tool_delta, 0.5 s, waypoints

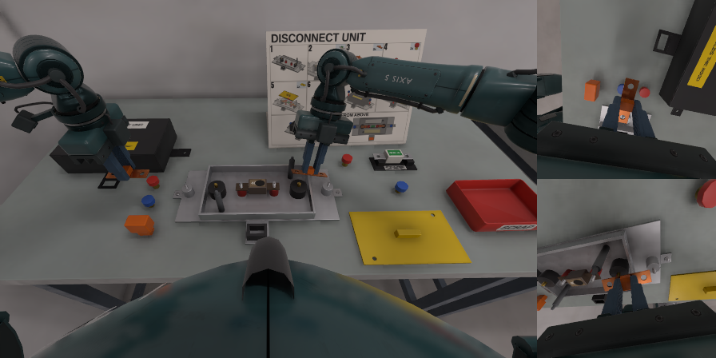R 98 382 356, -15 93 -33, 99 15 -1, 15. L -296 343 313, 0 100 0, -1 0 100, 21. Base. Head 0 50. Camera 457, 0 77 64, 100 0 0

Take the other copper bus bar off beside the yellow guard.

R496498489500500500493 L500500500500500500491 B500500500
